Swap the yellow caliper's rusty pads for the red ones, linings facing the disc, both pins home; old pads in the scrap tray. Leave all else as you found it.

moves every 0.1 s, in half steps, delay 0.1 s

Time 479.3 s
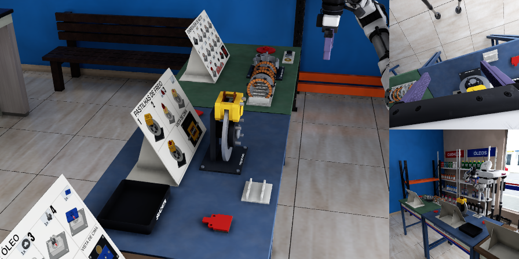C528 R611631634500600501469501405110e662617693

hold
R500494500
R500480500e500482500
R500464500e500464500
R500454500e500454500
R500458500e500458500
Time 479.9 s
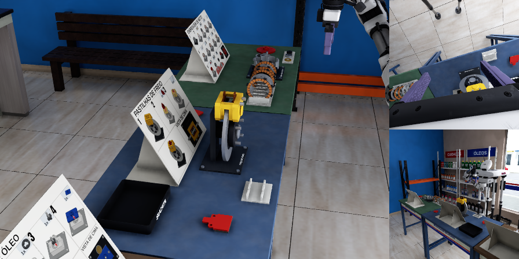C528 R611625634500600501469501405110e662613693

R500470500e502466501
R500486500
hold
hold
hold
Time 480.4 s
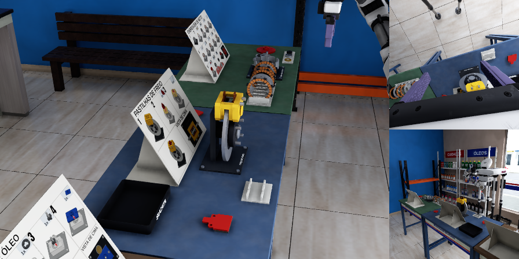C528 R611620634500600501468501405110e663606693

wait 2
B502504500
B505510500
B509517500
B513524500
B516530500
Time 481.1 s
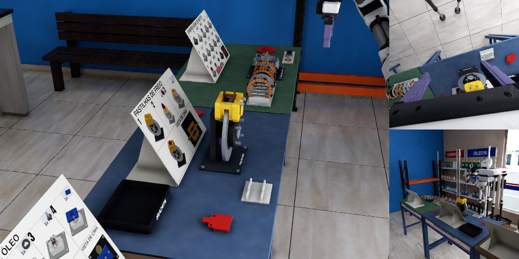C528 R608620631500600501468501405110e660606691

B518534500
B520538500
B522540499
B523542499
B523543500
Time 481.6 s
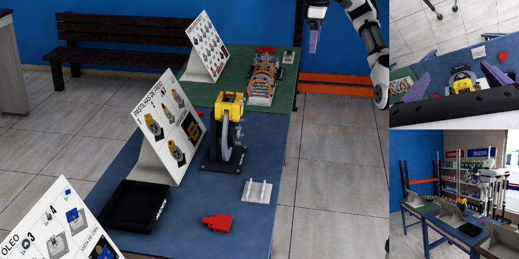C528 R593620617500600501468501405110e645606677

B523542500
B521540500
B520537500
B517533500
B515528500
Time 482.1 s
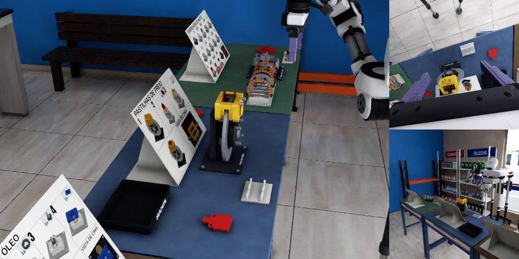C528 R576620601500600501468501405110e628606660

B512522500
B509516500
B505509500
hold
hold
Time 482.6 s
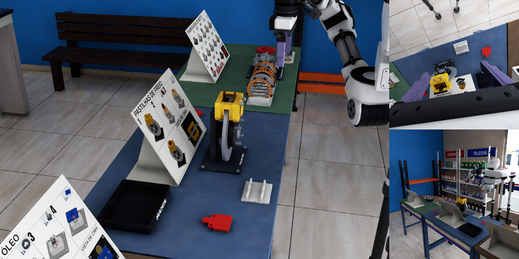C528 R567620592500600501468501405110e619606652

hold
hold
hold
R490506522499500502460e511508506
R479512548499498504460e520518514
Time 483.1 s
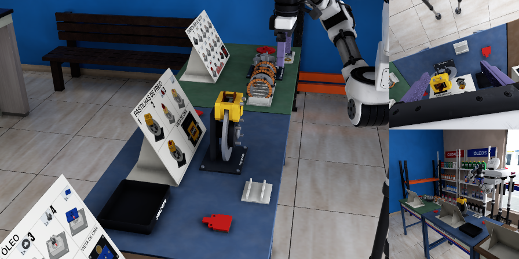C528 R567620592500600501468501405110e619606652

R468522572501498506460e524532522
R463532583504498508460e525538523
R459542588504498511460e545530518
R461546587504496514460e561518511
R463552583505496517464e559520509
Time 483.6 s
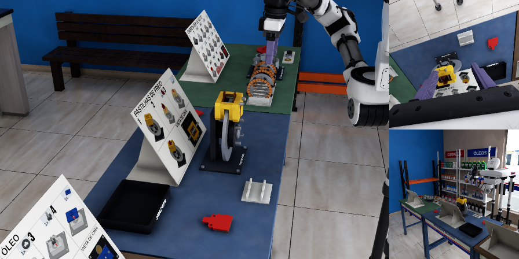C528 R559627610494600502470500405070e626613656

R463560581505494517500e545540518
R464568576505494517500
R467574569506496515500e533548516
R472580560504498514500e542534508
R477582551504498511500e536538509
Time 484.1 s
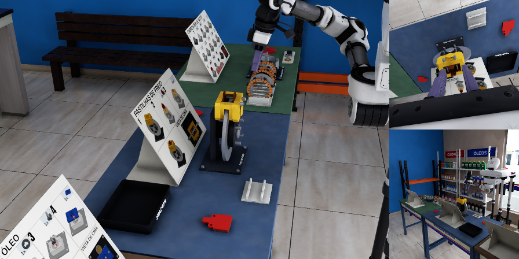C528 R550643630481598505474500403034e637624660

R484578536502498507500e524546512
R488564524501498506500e514540509
R494536511e509524505
hold
hold
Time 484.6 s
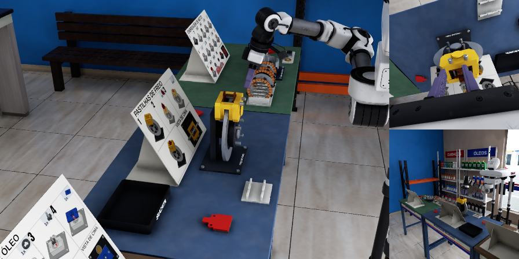C528 R546660639475597506476500403034e643632662

hold
R498536509500500500494
R497570516
R496574515500498500500
R492552507
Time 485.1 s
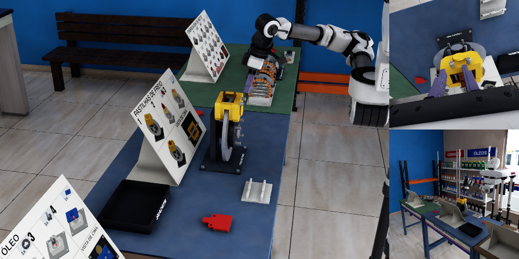C528 R546667641475597506476500403033e644637663

R494532501502500501492
R498520499
hold
R500502500
hold
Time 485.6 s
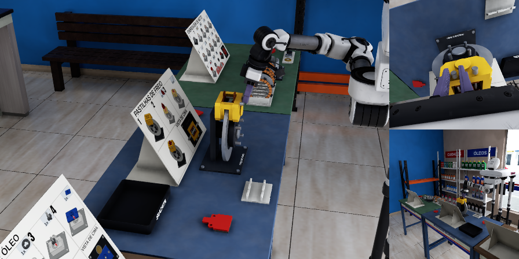C528 R545675642475597506476500403020e644641664

R500500500500500500480
hold
hold
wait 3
R513500497
R529498493
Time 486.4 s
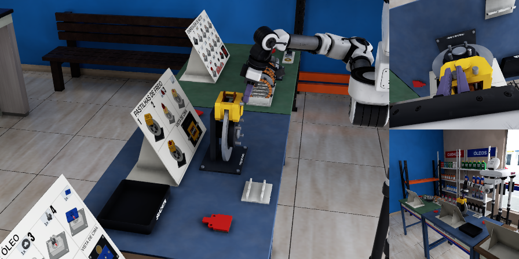C528 R545675642475597506476500403012e644641664

R547498489
R557498487
R557500487
R548500488
R532508492502500510500
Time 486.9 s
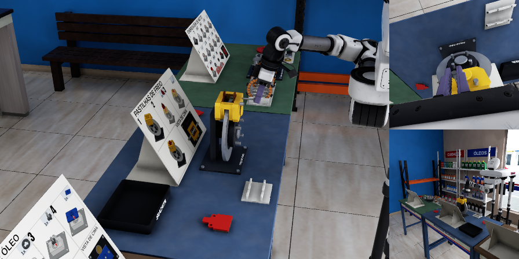C528 R557675639474596506476500403012e655643662

R517514495505500517516
R506510499503500515500
hold
hold
hold
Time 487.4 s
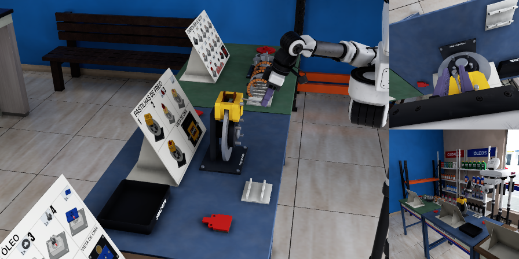C528 R561677638466594508476500403028e664649659

hold
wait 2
R497478497
R489458494500500497500
R463456485499500494500
R434468477498500490500
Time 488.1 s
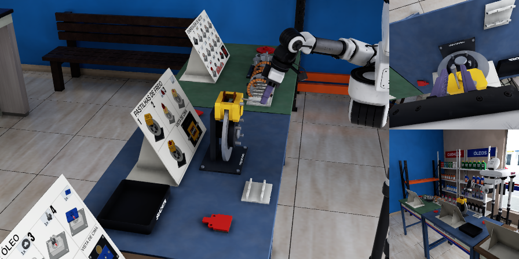C528 R560673638467594508476500403028e662646660

R419488470497500487500
R421506470497500487500
R450524480
R479532491498500499492
R496528499
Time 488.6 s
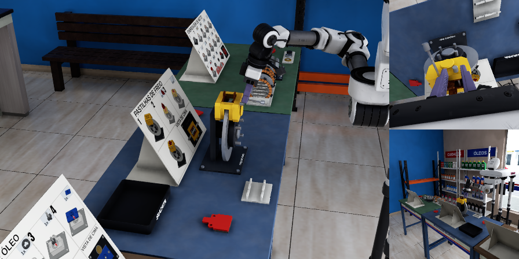C528 R543671631475597506476500403028e638635664

R500518500
R500510500
hold
hold
R500498500500500500480
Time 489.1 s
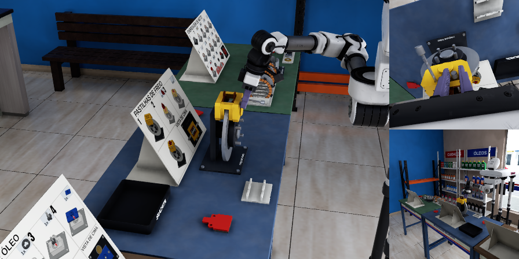C528 R543675631475597506476500403020e638638664

hold
hold
R500500500
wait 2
R513500497
R529500493
R547498489
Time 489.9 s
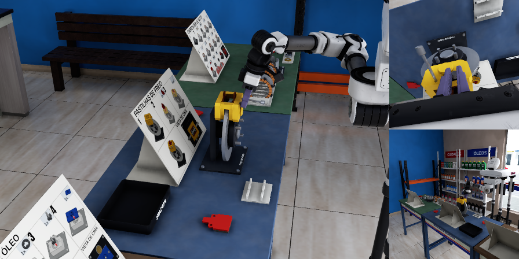C528 R543675631475597506476500403012e639638664

R557498487
R557500487
R550500489502500501500
R532506492502500510500
R517512495505500517516
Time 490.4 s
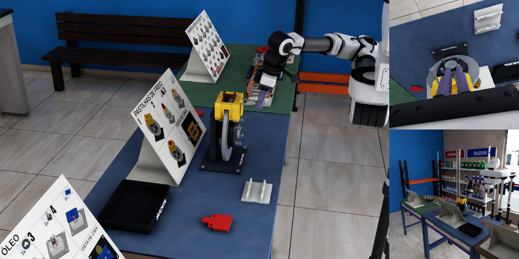C528 R556675628474596506476500403012e651640662

R506510499503500515500
hold
hold
R498500499
hold
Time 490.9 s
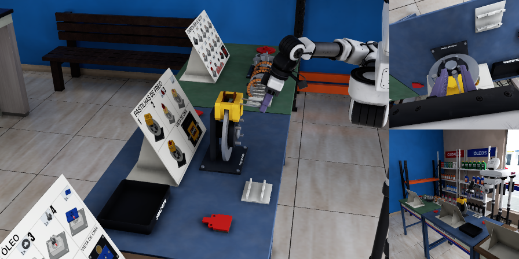C528 R559677627466594508476500403028e658644661

hold
hold
R500480500
R497456503500500500510
R476434514502500504500
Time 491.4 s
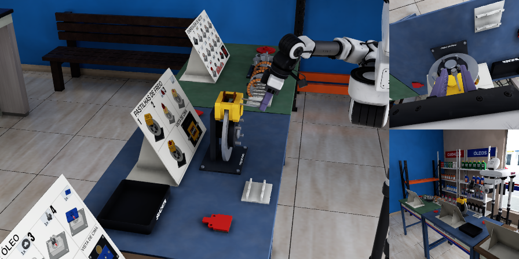C528 R558674627466594508476500403028e657644661

R449428525502500510500
R423440535505500517500e455476508
R409464542505500519500e454490509
R412498542503500518500e458508510
R425522535503500513500
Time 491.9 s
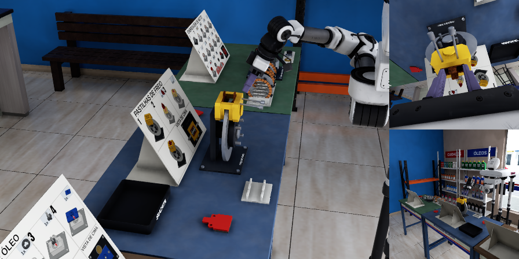C528 R542660635456589511476500403038e648637662

R455538520502500507500
R482540506502500504493
R500532500
R503520500
hold
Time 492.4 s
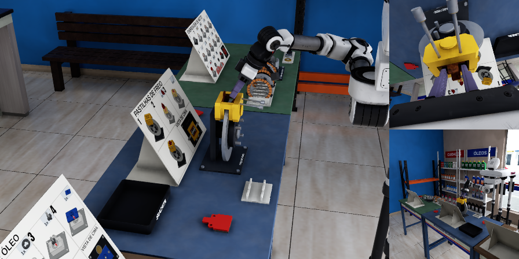C528 R534668639452587512476500403031e644642664

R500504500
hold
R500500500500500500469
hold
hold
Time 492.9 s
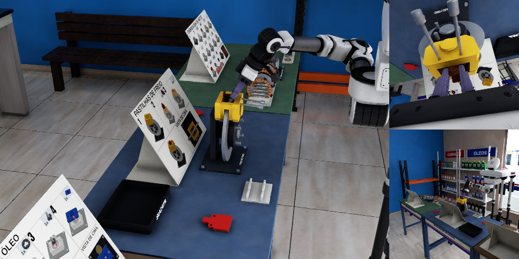C528 R534669639452587512476500403022e644643664

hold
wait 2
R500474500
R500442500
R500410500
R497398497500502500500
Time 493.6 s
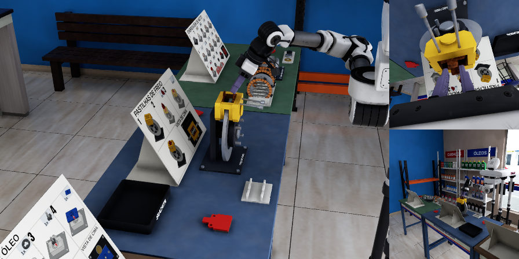C528 R534662639452587512476500403023e643640664

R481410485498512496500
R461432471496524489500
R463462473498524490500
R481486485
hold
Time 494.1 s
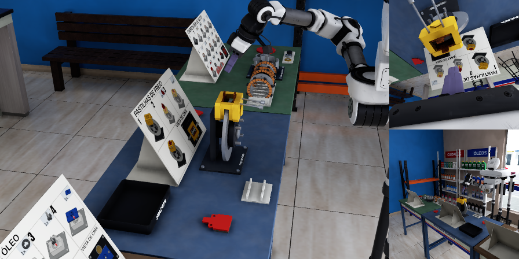C528 R528644634458589517463500407000e631622660

hold
R500500500500500500538
R502502501
R512510510499498502500
R523526519500494503500
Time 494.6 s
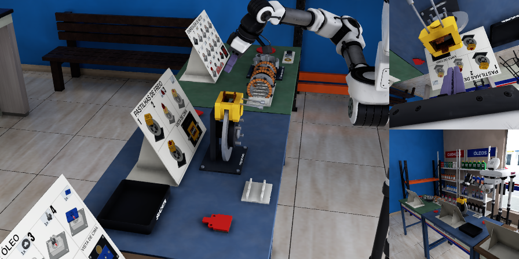C528 R529644634458589517463500407009e631622660

R526550521502488504500
R523572519502482507500
R517580514502482507500
R511574509501488506500
R505560504500494503500
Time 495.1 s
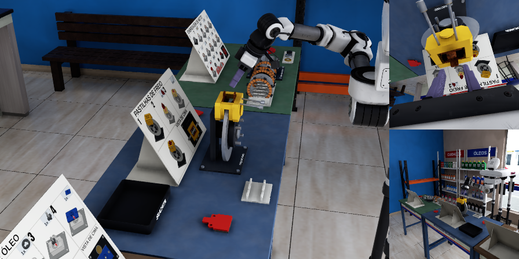C528 R534660639452587513475500403038e642635663

R502546501500498500493
R500532500
R501520498
hold
R500502500
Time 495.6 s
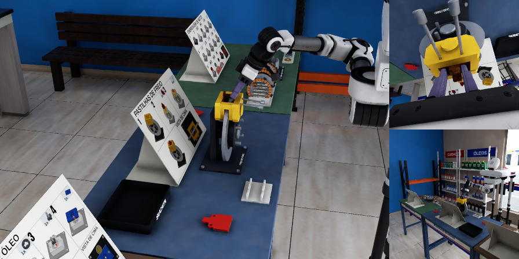C528 R535669639452587512476500403031e645642664

hold
R498500499500500500469
hold
R500500500
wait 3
R500474500
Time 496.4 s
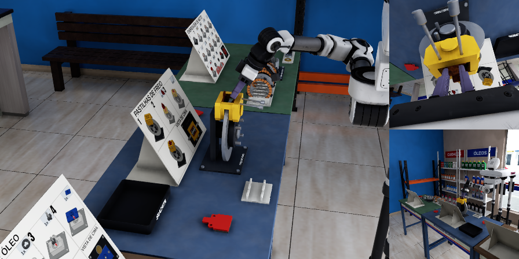C528 R535669639452587512476500403022e645642664

R500442500
R502410501
R498396499500502500500
R482406488500512497500
R461428471499524492500
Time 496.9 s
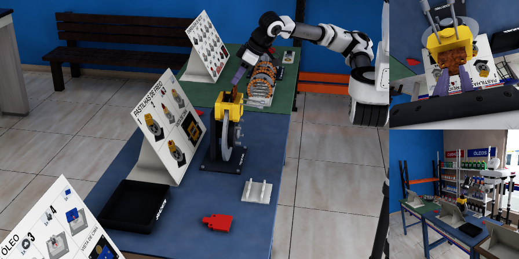C528 R535653639452587512476499403022e642634663

R440452454496536486500
R429468442494542485500e367436470
R422486437491548482500e355452462
R419500434488554483500e361454449
R421510436487562481500e363472443
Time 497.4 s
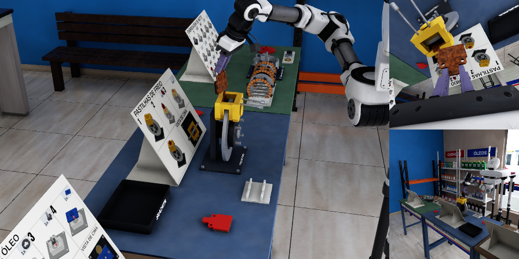C528 R520641627468592520446500416022e615616656

R427518438485566483500e365502444
R431526442481566485500
R436530448479568488500
R444530452476568491500
R447532454475568493500
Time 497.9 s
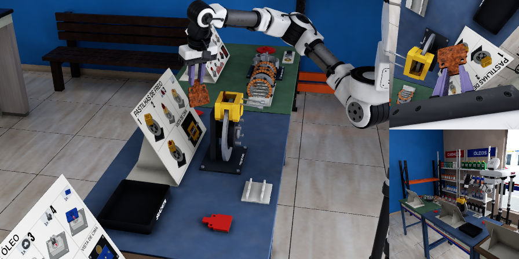C528 R501646612493598516409500459022e583613642

R449536458475568495500
R452538461476568498500
R455538461475568503500
R456538462475568505500
R456542462475568508500
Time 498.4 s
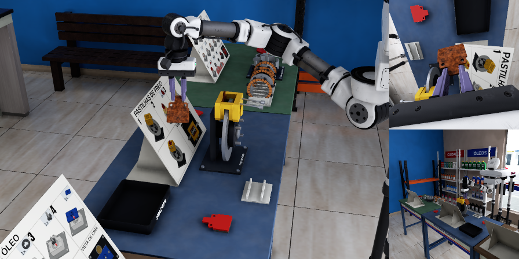C528 R488656601499600495402500519022e570620635

R457546465477568512500
R458548466479568514500
R460552467479568516500
R458556466482568519500
R460564467485568521500
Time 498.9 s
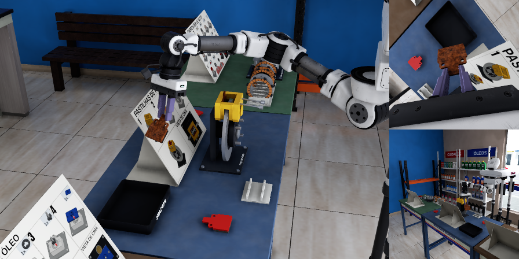C528 R476668592480596481430500572022e570628638

R459572464488566524500
R461580466490566525500
R462588467493562525500
R466594469497558523500
R469598475499552520500
